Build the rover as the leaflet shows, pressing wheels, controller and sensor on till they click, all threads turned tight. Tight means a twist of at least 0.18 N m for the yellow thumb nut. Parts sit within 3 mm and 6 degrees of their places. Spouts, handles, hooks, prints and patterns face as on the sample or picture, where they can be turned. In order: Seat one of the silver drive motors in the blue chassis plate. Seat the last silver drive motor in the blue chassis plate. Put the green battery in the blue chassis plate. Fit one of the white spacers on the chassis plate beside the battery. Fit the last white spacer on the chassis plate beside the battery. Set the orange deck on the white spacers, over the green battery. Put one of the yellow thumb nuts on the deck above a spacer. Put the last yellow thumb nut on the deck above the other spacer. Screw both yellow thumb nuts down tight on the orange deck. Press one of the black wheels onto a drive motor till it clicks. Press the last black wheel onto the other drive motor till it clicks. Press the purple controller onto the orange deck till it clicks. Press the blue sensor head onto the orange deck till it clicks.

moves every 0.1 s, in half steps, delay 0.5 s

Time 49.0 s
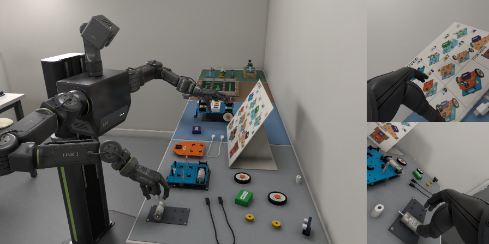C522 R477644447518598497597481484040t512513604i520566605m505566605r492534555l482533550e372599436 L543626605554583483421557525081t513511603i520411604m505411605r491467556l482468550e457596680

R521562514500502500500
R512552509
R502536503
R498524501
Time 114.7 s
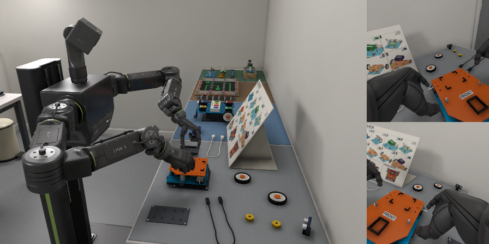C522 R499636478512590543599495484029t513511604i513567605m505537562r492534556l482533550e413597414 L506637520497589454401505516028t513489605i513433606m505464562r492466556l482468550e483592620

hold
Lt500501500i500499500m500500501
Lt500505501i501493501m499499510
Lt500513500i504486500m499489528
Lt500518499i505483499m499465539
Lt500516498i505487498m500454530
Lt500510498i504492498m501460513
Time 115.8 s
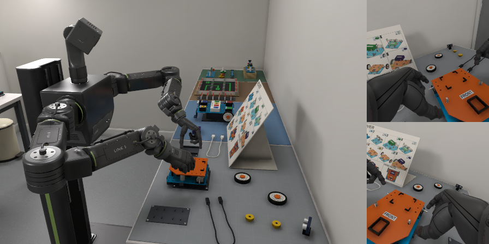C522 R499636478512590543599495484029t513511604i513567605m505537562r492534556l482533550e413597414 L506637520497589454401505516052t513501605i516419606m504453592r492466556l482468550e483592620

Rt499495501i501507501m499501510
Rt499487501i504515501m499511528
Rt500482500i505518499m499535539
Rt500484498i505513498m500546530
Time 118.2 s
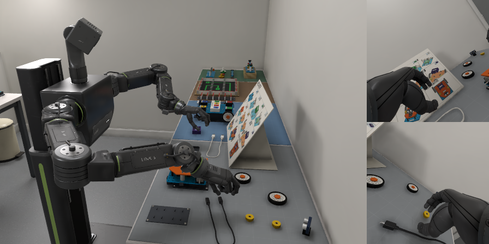C522 R531642450526596510596476484033t513518604i520563605m505562605r492534555l482533550e428599419 L519630553548581466420556521032t513481604i520437605m505435604r492466554l482467549e466594646

R502502496
hold
hold
hold
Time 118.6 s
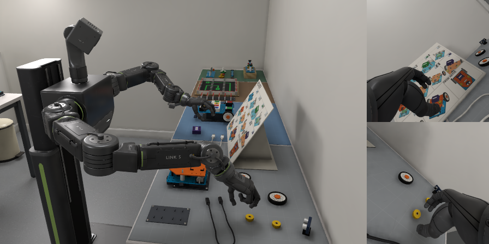C522 R544645439504600501599496484038t513514604i520565606m505565605r492534556l482533551e443596429 L527626573555581479423558526043t513488604i520433605m505432605r492466555l482467550e454593656

hold
hold
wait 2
R515526506500498500500
R528550511 L499500498
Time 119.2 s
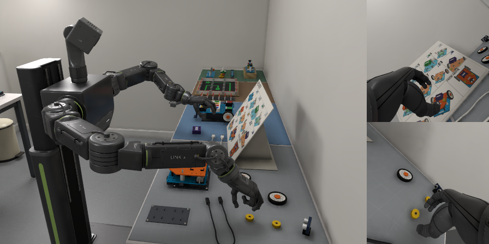C522 R545646438501600500599499483038t513514604i520565606m505565605r492534556l482533551e447596432 L528625575555581481423558526043t513488604i520433605m505432605r492466555l482467550e452592657

R528560511 L499500498
R515550506
R502536503
R497524500
hold
R497504500
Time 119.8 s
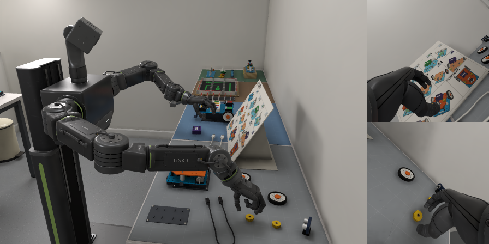C522 R548651439501600500599499484038t513514604i520565606m505565605r492534556l482533551e449598435 L528625575555581481423558526043t513488604i520433605m505432605r492466555l482467550e452592657

hold
Rt500503500i500497500m500497500
Rt500508500i500491500m500491500
Rt500512500i500487500m500487500
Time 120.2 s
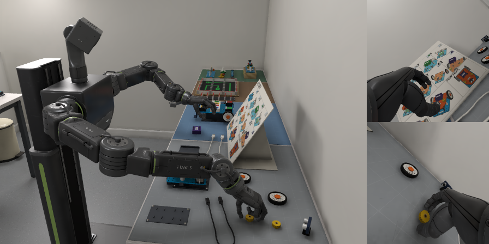C522 R549658440501600500599499484038t513514604i520565606m505565605r492534556l482533551e451602438 L528625575555581481423558526043t513488604i520433605m505432605r492466555l482467550e452592657

Rt500510501i500494500m500494500
Rt500501500i500495499m500495499
Rt500505498m500497498r500500499l500500499
Rt501512496i499493498m500494497r500500497l501500498
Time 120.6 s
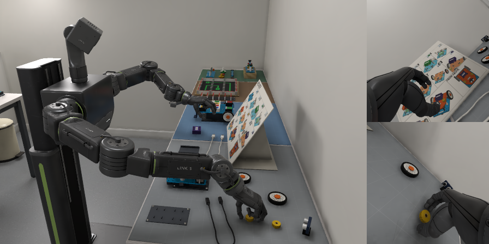C522 R549658440501600500599499484035t513516604i520563606m505563606r492534556l482533551e451603438 L528625575555581481423558526043t513488604i520433605m505432605r492466555l482467550e452592657

Rt502519494i499492497m500493497
Rt502517494r500500497l501500498
Rt502518494i498490497m500491497l501500498
Rr500500498
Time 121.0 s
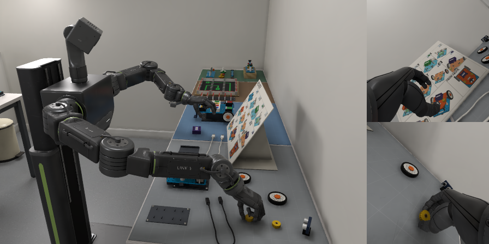C522 R549658440501600500599499484021t513521605i520555606m505555606r492534556l482533551e451602438 L528625575555581481423558526043t513488604i520433605m505432605r492466555l482467550e452592657

Rt501517495r500500498l500500498
hold
Rr500500498l500500498
hold
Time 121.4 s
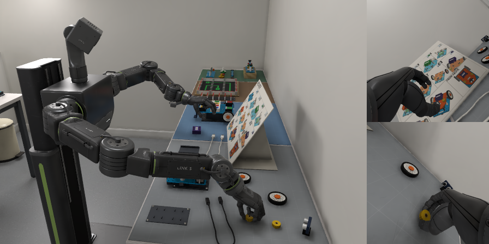C522 R549658440501600500599499484019t513523604i521554605m505554605r492534553l483533548e451603438 L528625575555581481423558526043t513488604i520433605m505432605r492466555l482467550e452592657

R497482502500500497500
R497454502500498493500r500501498l500501499
R488428511498494484500
R476416525496488471500
R462424546495486464500
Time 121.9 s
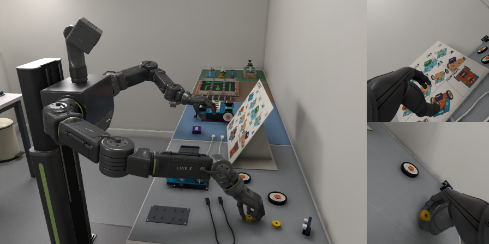C522 R549658440501600500599499484019t513523604i520554605m506554605r492533550l482533545e451603438 L528625575555581481423558526043t513488604i520433605m505432605r492466555l482467550e452592657

R448438567496482458500t502518495r500501499l500501499e427486440
R435456586499480458500
R426472601501478462500
R420482610503478468500
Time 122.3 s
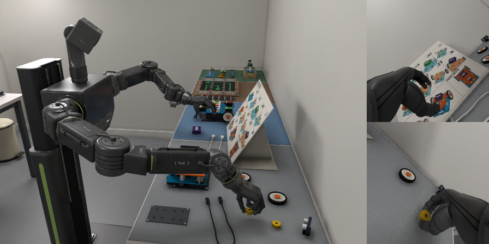C522 R549650441507600499599493486019t513523604i520554605m506554605r492534548l482534544e449600435 L528625575555581481423558526043t513488604i520433605m505432605r492466555l482467550e452592657

R420488613504478475500t502518494r499501500
R421490614502478486500
R422490613502478496500
R425490614500476507500e508494504
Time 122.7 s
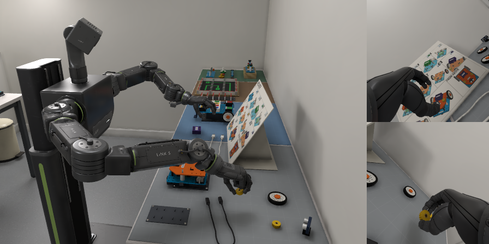C522 R541640452531595498595469497019t513523604i520554605m506554605r492535547l482535543e437597425 L528625575555581481423558526043t513488604i520433605m505432605r492466555l482467550e452592657

R427490612498476517500e523480510
R428490611495476526500e542468523
R430492610494478535500
R434492605490480540500
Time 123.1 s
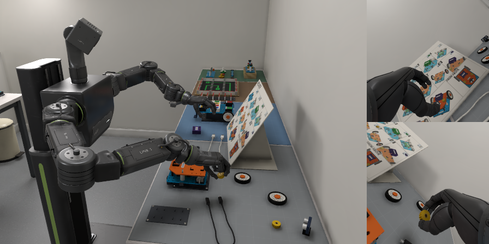C522 R528638472544590503589456508018t513523604i520554605m506554605r491536547l482535543e429602420 L528625575555581481423558527043t513488604i520433605m505432605r492466555l482467550e452592657

R437494600488480544500
R446500588488482541500
R455510574489486536500
R468514551492490526500
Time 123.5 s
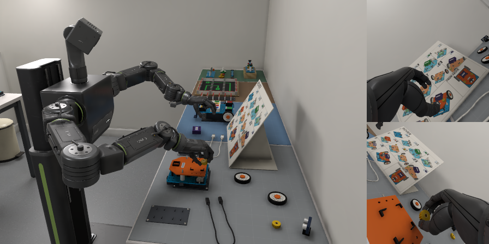C522 R516636491534594507591465521018t513523604i520554605m506554605r491536547l482535543e432600422 L528625575555581481423558526043t513489604i520433605m505432605r492466555l482467550e452592657

R480510527
hold
hold
hold
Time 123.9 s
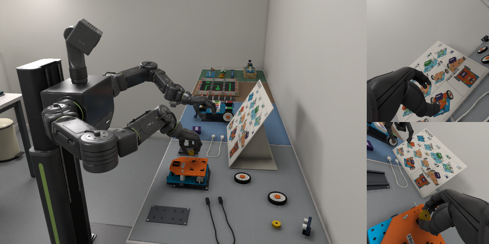C522 R506636506513599504594486531018t513523604i520554605m506554605r491536547l482535543e443594429 L528625575555581481423558526043t513489604i520433605m505432605r492466555l482467550e452592657

hold
hold
hold
hold
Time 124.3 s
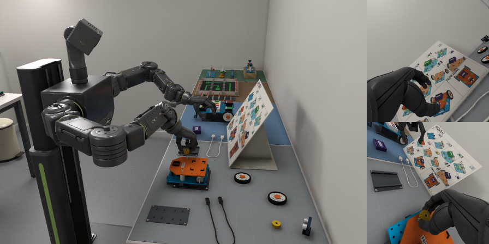C522 R502638512501600501594498535018t513523604i520554605m506554605r491536547l482535543e448592434 L528625575555581481423558526043t513489604i520433605m505432605r492466555l482467550e452593657

R499500498
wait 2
R500504497
R499510496
R499514496
R499514498
R497512500
R497512500497500500500
R497512500
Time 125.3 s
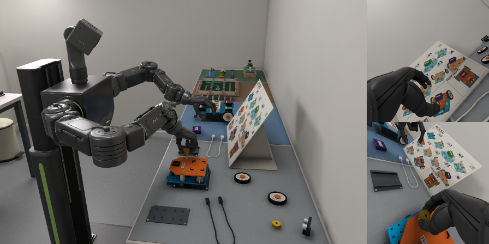C522 R502638512501600501594498535018t513523604i520554605m506554605r491536547l482535543e448593434 L528625575555581481423558526043t513488604i520433605m505432605r492466555l482467550e452593657

R499514498
hold
Rt500518494i499490497m499492497
hold
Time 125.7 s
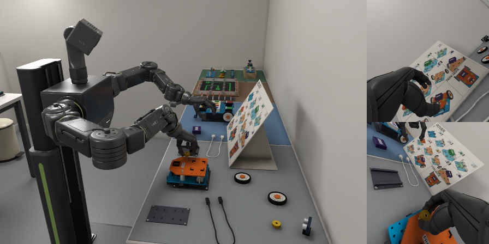C522 R502641512501600501594498535018t513523604i520554605m506554605r491536547l482535543e448594434 L528625575555581481423558526043t513488604i520433605m505432605r492466555l482467550e452593657

hold
Rt500509498i499495499m500496499
Rt500499500i499500500m501500500
Ri499501500m501501500
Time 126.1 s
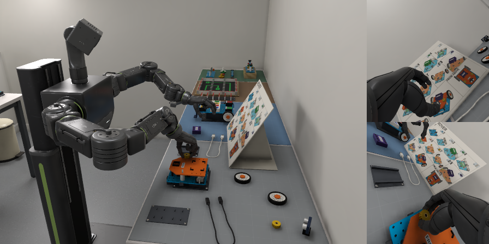C522 R502642512502600500593499535018t514523604i520554605m506553605r491536547l482535543e448595434 L528625575555581481423558526043t513488604i520433605m505432605r492466555l482467550e452593657

Rt500499500i500502500m500502500
Rt500498500i500502500m500502500
Rt500498500i500502500m500503500
Rt499494500i500506500m500506500r500500501l500500501
Rt499496500r500498505l500498505
Rt499498500i499503499r500499504l500499503
hold
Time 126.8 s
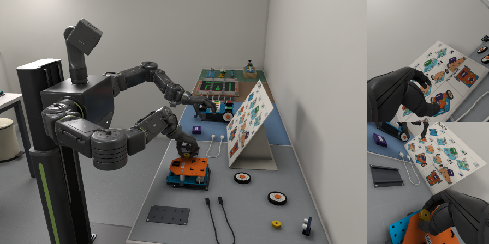C522 R502643512502600500594499535023t514521604i521557606m505556606r491536547l482535543e448595434 L528625575555581481423558526043t513488604i520433605m505432605r492466555l482467550e452593657

R499484498503500498500r500500502l501500501
R500460497504502495500
R506446488506504485500e486480488
R515450476510508473500r500500502l500500501e472492473
R527466462512510463500t500497500i500503500m500503499l500500501e464510465
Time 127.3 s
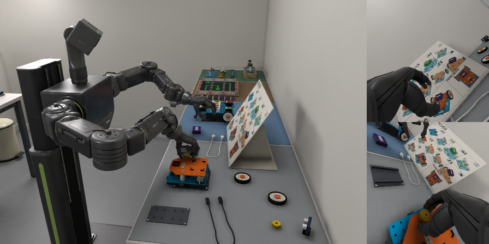C522 R502643512502600500594499535033t513516604i520562606m505562606r491534551l481533547e448595434 L528625575555581481423558526043t513488604i520433605m505432605r492466555l482467550e452593657

R535480454513512458500r500500502l500500501e458526464 Le503500498
R545488446514514455500t500498500m500502500l500500501e456532465
R552494439512516456500 Le503498498
R562498429510518457500l501500501
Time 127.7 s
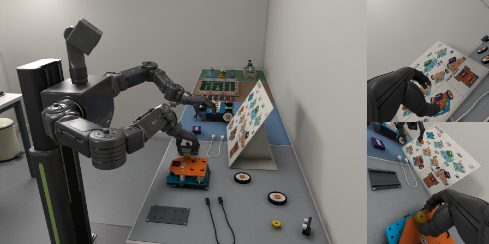C522 R503638511505600502594495534033t513517604i520562605m505562606r491534553l482533547e447593433 L528625575555581481423558526043t513489604i520433605m505432605r492466555l482467550e452592657

R573500418507522462500
R578504417506522471500
R574502422503520480500
R557502440502516489500
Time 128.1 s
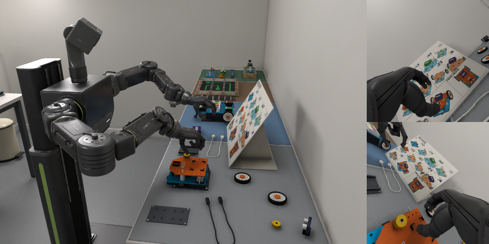C522 R509633504528596508592471527038t513514604i520565605m505564605r491534555l482533549e440596427 L528625575555581481423558526043t513488604i520433605m505432605r492466555l482467550e452592657

R532500466
R512498486
hold
hold
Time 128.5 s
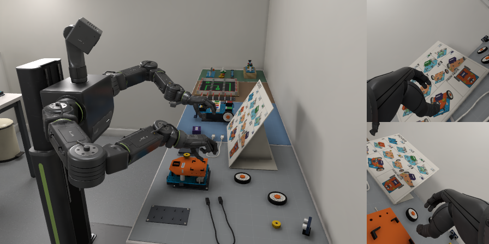C522 R520632493548587508586451516038t513514604i520565605m505564605r491534555l482533550e435602424 L528625575555581481423558526043t513489604i520433605m505432605r492466555l482467550e452592657

hold
B501496500
B505484501
B510469501
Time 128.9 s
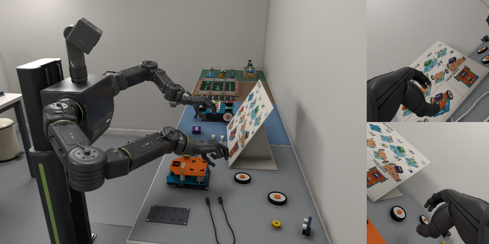C522 R530633483554584505584446508038t513514604i520565605m505564605r491534555l482533550e435603424 L528625575555581481423558526043t513489604i520433605m505432605r492466555l482467550e452592657

B514457502
B515453501
B514457501
B510469501
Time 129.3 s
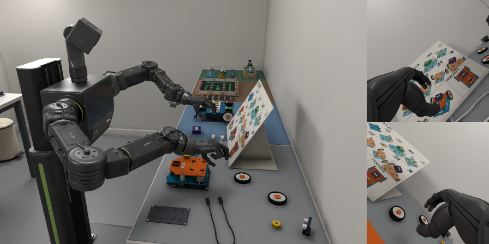C522 R530632483554584505584446508038t513514604i520565605m505564605r491534555l482533550e435603423 L528625574555581480423558526043t513489604i520433605m505432605r492466555l482467550e452592656

B505485501
hold
hold
hold
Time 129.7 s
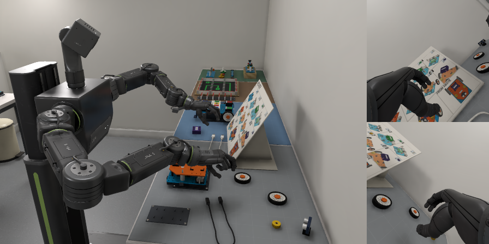C522 R533633466554584505584446508038t513514604i520565605m505564605r491534555l482533550e437604406 L530625557555581481423558526043t513489604i520433605m505432605r492466555l482467550e455591639

hold
hold
hold
hold
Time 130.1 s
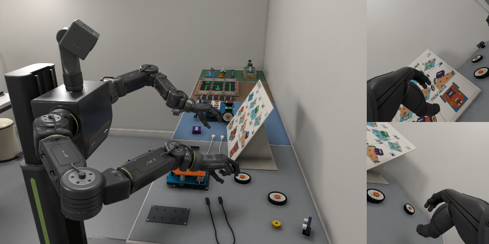C522 R534633458554584505584446509038t513514604i520565605m505564605r491534555l482533550e440603398 L531625550555581481423558526043t513489604i520433605m505432605r492466555l482467550e455592631

hold
hold
hold
R518506481500506503500
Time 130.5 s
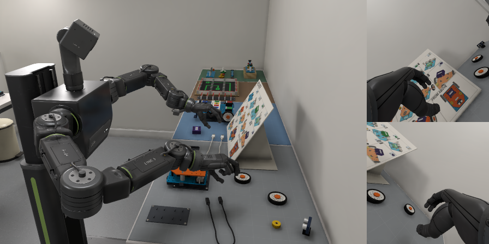C522 R534633458554584505584446508038t513514604i520565605m505564605r491534555l482533550e439603398 L532625550555581481423558526043t513489604i520433605m505432605r492466555l482467550e456592631

R540514460501510504500
R564522439498516511500
R579526428499520518500
R580526427499522528500
R574522432501520534500e553466540
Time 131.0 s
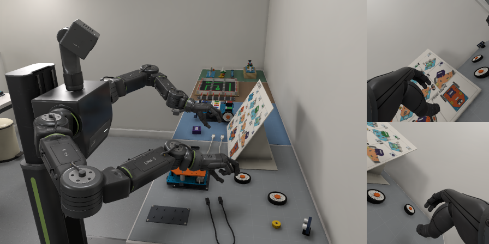C522 R534633458554584505584446509038t513514604i520565605m505564605r491534555l482533550e439603398 L532625550555581481423558526043t513489604i520433605m505432605r492466555l482467550e456592631

R564518439502516539500
R558516447503514540500
R552514453503514540500
R549514458503512540500
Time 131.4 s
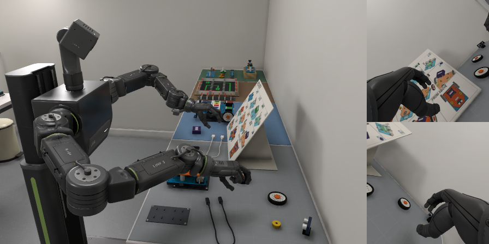C522 R542636451550586502586450503038t513514604i520565605m505564605r491534555l482533550e443603401 L532625550555581481423558526043t513489604i520433605m505432605r492466555l482467550e456592631

R541520464505512536500
R530524473504508532500
R516520485503506520500
R505510494
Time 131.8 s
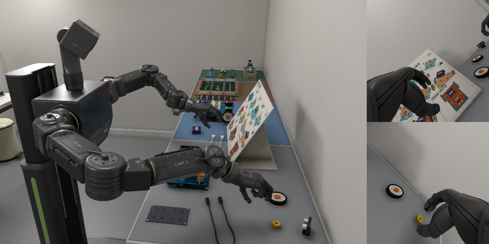C522 R555641438528596498596472492038t513514604i520565605m505564605r491534555l482533550e452598408 L532625550555581481423558526043t513489604i520433605m505432605r492466555l482467550e456592631

hold
hold
hold
hold
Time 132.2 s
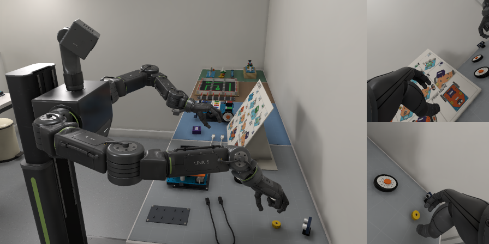C522 R562644432508600499599492486038t513514604i520565605m505564605r491534555l482533550e462597421 L532625550555581481423558526043t513489604i520433605m505432605r492466555l482467550e455592631

hold
hold
hold
hold
R515524504
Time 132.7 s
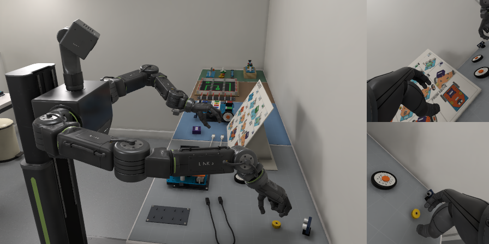C522 R563646431502600500599498484038t513514604i520565605m505564605r491534555l482533550e465598424 L532625550555581481423558526043t513489604i520433605m505432605r492466555l482467550e455592631

R529548508
R527560510
R512552506
R501538502
R497524500
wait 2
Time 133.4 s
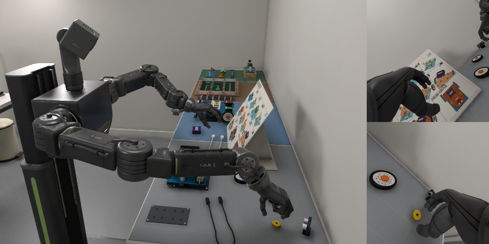C522 R566649431502600500599498484038t513514604i520565605m505564605r491534555l482533550e467600429 L531625550555581481423558526043t513489604i520433605m505432605r492466555l482467550e455592631

R496500501
Rt500503500i500498500m500497500
R494498499t500508500i500492500m500491500
Rt500512500i500489500m500488500
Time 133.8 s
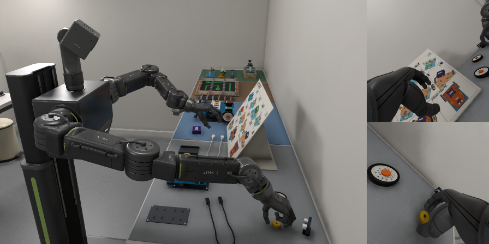C522 R568657432501600500599499484038t513514604i520565605m505564605r491534555l482533550e469604436 L532625550555581481423558526043t513489604i520433605m505432605r492466555l482467550e455592631

Rt500511500i500489500m500495500
Rt500504500i500496500m500495500
Rt500503499i500500499m500497499
Rt501510497i499497499m500493498r500500499l500500499
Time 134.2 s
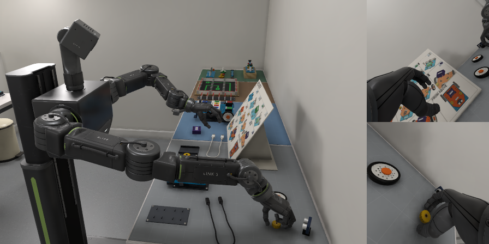C522 R568658432502600500599498484037t513515604i520564605m505564605r491534555l482533550e469605436 L532625550555581481423558526043t513489604i520433605m505432605r492466555l482467550e455592631

Rt502517494i499493498m499491496r500500497l500500498
Rt501515495i499494498m499492496
Rt500511497i499495499m500493497l501500498
Rr500500498l501500498
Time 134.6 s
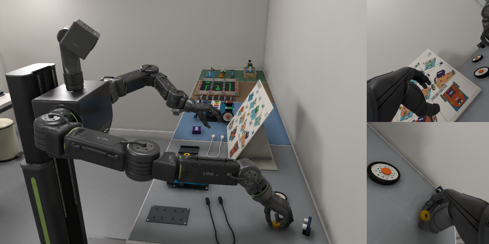C522 R568658432502600500599498484021t513522605i520556606m505556606r491534555l482533550e469605436 L532625550555581481423558526043t513489604i520433605m505432605r492466555l482467550e455592631

Rr500500498
Rr500500498l500500498
hold
Rr500500498l500500498
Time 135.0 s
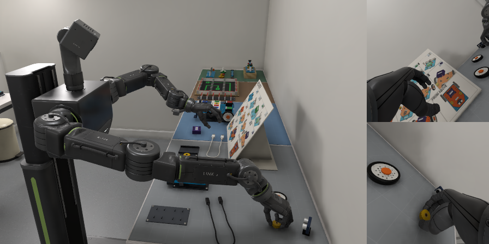C522 R568658432502600500599498484019t513524604i520556605m505554605r491534553l482533548e469605436 L532625550555581481423558526043t513489604i520433605m505432605r492466555l482467550e455592631

hold
hold
R494498499r500501498l500501499
hold
hold
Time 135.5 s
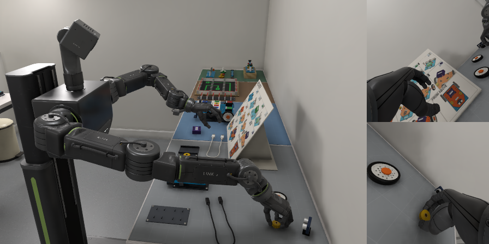C522 R568658432502600500599498484020t513523604i520556605m506554605r492534551l482533545e469605436 L532625550555581481423558526043t513489604i520433605m505432605r492466555l482467550e455592631

hold
R490468503499498496500
R483440508499496488500
R463428520496492478500e451456394
R440438537496488468500t500513496i499494498r500501499l500501500e432456383
R420452553497484460500t500515496i499493498m499492497e421472384
